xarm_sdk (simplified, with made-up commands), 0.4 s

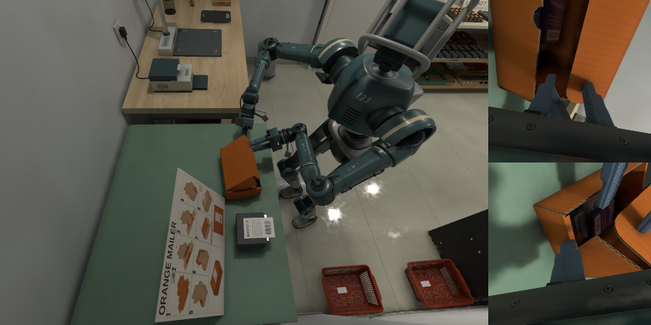R 480 -111 79, 34 60 -73, 9 75 66, 0. L 448 -49 120, 93 -13 -34, 34 -5 94, 39. Base. Camera 706 492 901, -21 -51 -84, -95 30 5
right.set_servo_cartesian([480.4, -111.0, 79.3, 137.8, 11.7, 162.7])
right.set_gripper_position(0)
left.set_servo_cartesian([447.5, -48.7, 119.6, 110.0, -0.1, 81.8])
left.set_gripper_position(300)
base.move(0.0, 0.0, 0.0)

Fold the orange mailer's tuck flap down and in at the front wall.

right.set_servo_cartesian([479.2, -110.8, 66.8, 139.3, 11.1, 163.1])
right.set_gripper_position(2)
left.set_servo_cartesian([430.0, -45.3, 88.6, 134.9, -0.2, 82.0])
left.set_gripper_position(404)
base.move(0.1, 0.1, 0.0)
